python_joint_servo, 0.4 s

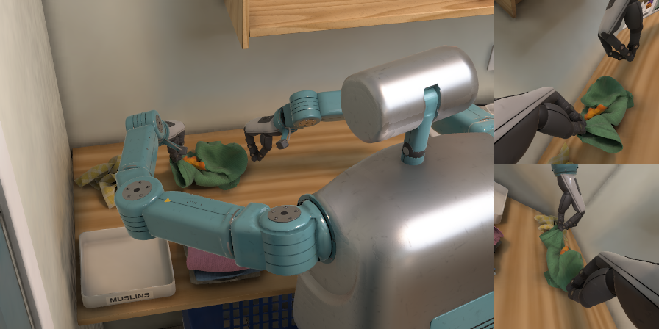R joints 81 17 -86 87 44 -60 53, 569 19 107, 8 3 -100, 89 44 8, 0, tips 13 42 123, 22 49 125, 4 50 125. L joints 80 37 -77 65 94 -44 -24, 651 199 113, 10 -10 -99, -72 68 -14, 0, tips 13 -42 125, 21 -48 125, 2 -49 125. Torso joints 331. Base. Camera -644 692 1234, 68 -36 -64, -46 -89 1
right.servo_j([1.421, 0.290, -1.506, 1.519, 0.760, -1.053, 0.926])
right.gripper.move(0.000)
right.move_thumb(0.013, 0.042, 0.123)
right.move_index(0.022, 0.049, 0.125)
right.move_middle(0.004, 0.050, 0.125)
left.servo_j([1.389, 0.649, -1.344, 1.140, 1.635, -0.775, -0.420])
left.gripper.move(0.000)
left.move_thumb(0.013, -0.042, 0.125)
left.move_index(0.021, -0.048, 0.125)
left.move_middle(0.002, -0.049, 0.125)
torso.move(0.331)
base.move(0.000, 0.000, 0.000)

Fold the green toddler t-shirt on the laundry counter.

right.servo_j([1.420, 0.291, -1.505, 1.523, 0.758, -1.054, 0.929])
right.move_thumb(0.014, 0.045, 0.122)
right.move_index(0.023, 0.051, 0.125)
left.servo_j([1.388, 0.653, -1.345, 1.147, 1.633, -0.774, -0.417])
left.move_thumb(0.020, -0.077, 0.107)
left.move_index(0.019, -0.026, 0.114)
left.move_middle(0.005, -0.038, 0.119)
base.move(-0.035, -0.024, -0.105)
